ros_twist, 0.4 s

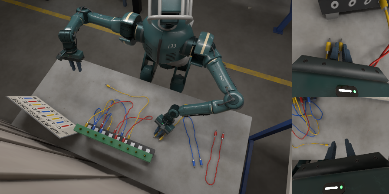R 361 -432 1033, 32 6 -95, 17 -99 0, 28. L 504 130 817, 57 -26 -78, -43 -90 -1, 12. Base. Camera 742 191 1935, -36 -18 -91, -37 93 -3

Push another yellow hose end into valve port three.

right_twist: {linear: {x: 0.000, y: 0.000, z: 0.000}, angular: {x: 0.00, y: 0.00, z: 0.00}}
right_gripper: {position: 0.028}
left_twist: {linear: {x: -0.090, y: -0.061, z: 0.093}, angular: {x: -0.01, y: 0.00, z: 0.85}}
left_gripper: {position: 0.000}
cmd_vel: {linear: {x: 0.000, y: 0.000}, angular: {z: 0.000}}
